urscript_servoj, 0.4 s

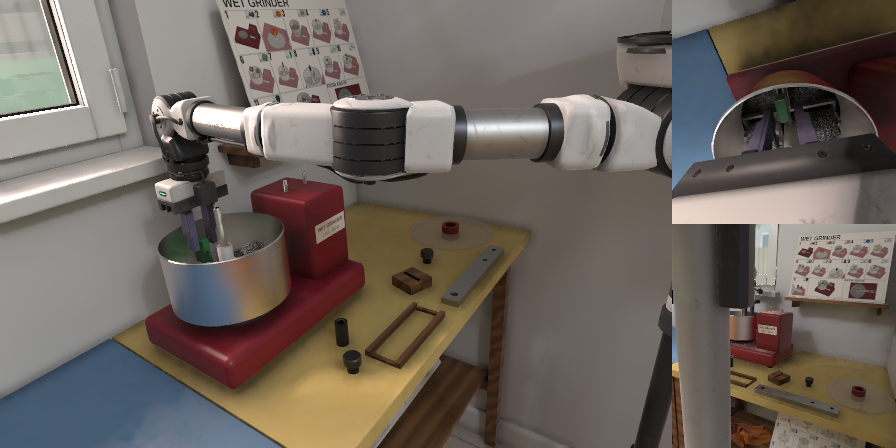R joints -28 94 90 52 87 90 -5, 925 16 182, 4 -1 -100, -34 -94 0, 28. Torso joints 644. Base. Camera 447 638 498, 31 -87 -38, -95 -30 -8
servoj([-0.4831, 1.6403, 1.5752, 0.9073, 1.5154, 1.5705, -0.0826])
rq_move(190)
set_torso([0.644])
set_base([0.000, 0.000, 0.0000])

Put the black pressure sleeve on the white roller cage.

servoj([-0.4817, 1.6554, 1.5685, 0.9036, 1.5079, 1.5850, -0.0811])
rq_move(155)
set_base([0.000, 0.000, -0.0001])
